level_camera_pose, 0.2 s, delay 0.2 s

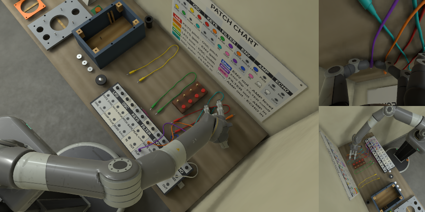R 258 1177 277, 36 92 17, -26 -8 96, 13, tips 0 -19 158, 30 124 157, 0 17 160, -30 125 157. Base. Camera 1184, -2 95 32, 100 2 0
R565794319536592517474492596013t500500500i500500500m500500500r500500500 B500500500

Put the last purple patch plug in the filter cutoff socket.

R565795319536592517474492596000t500505500i500500499m500492500
